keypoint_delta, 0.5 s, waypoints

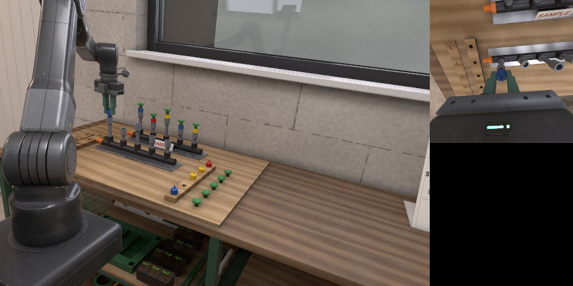R -393 333 1189, 0 100 0, 91 0 -42, 21. Base. Camera 508, 3 34 94, 100 -10 0

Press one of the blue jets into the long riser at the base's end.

R500524498518499492480500510
